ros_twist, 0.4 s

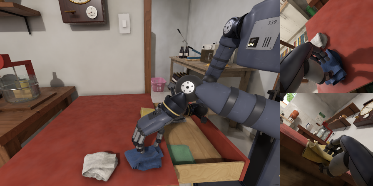R 515 -39 804, 82 1 -57, 57 1 82, 35, tips 15 23 124, 21 72 126, 4 73 126, -13 71 122, -27 72 109. L 595 212 856, 1 0 -100, -100 0 -1, 29, tips 15 -25 124, 21 -69 125, 4 -69 125, -12 -69 122, -27 -71 109. Base. Camera 625 548 1161, -1 -94 -35, -100 2 -3

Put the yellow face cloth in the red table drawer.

right_twist: {linear: {x: 0.003, y: -0.002, z: 0.010}, angular: {x: 0.00, y: 0.00, z: 0.00}}
right_gripper: {position: 0.021}
right_thumb: {thumb_x: 0.000, thumb_y: 0.013, thumb_z: 0.000}
right_index: {index_x: 0.000, index_y: -0.012, index_z: 0.001}
right_middle: {middle_x: 0.000, middle_y: -0.017, middle_z: -0.001}
right_ring: {ring_x: 0.000, ring_y: -0.014, ring_z: 0.001}
right_little: {little_x: 0.000, little_y: -0.013, little_z: 0.000}
left_twist: {linear: {x: 0.000, y: 0.000, z: 0.000}, angular: {x: 0.00, y: 0.00, z: 0.00}}
left_gripper: {position: 0.029}
left_thumb: {thumb_x: 0.000, thumb_y: 0.000, thumb_z: 0.000}
left_index: {index_x: 0.000, index_y: 0.000, index_z: 0.000}
left_middle: {middle_x: 0.000, middle_y: 0.000, middle_z: 0.000}
left_ring: {ring_x: 0.000, ring_y: 0.000, ring_z: 0.000}
left_little: {little_x: 0.000, little_y: 0.000, little_z: 0.000}
cmd_vel: {linear: {x: 0.000, y: 0.000}, angular: {z: 0.000}}
